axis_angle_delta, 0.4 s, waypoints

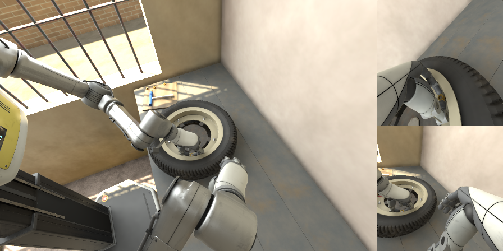R 567 -288 256, -17 30 -94, 87 50 0, 80, tips 11 2 134, 25 99 135, 7 99 135, -11 100 131. L 557 -91 74, 0 0 -100, -89 46 0, 7, tips 17 -34 122, 19 -66 124, 7 -48 70, -11 -44 62. Base. Camera 481 -449 768, 15 58 -80, 91 -40 -12

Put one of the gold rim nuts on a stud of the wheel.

right position: 0.0 0.0 0.0; gripper: 8.0; thumb: 0.0 0.1 0.0; index: 0.0 0.0 0.0; middle: 0.0 0.0 0.0; ring: 0.0 0.0 0.0
left position: 0.1 0.0 2.7; rotation: 0.69 0.47 -0.56 0.2; gripper: 1.1; thumb: 0.0 0.2 0.0; index: 0.0 -0.7 0.0; middle: 0.0 0.1 0.6; ring: 0.0 0.1 0.5
base: 0.0 0.0 0.0
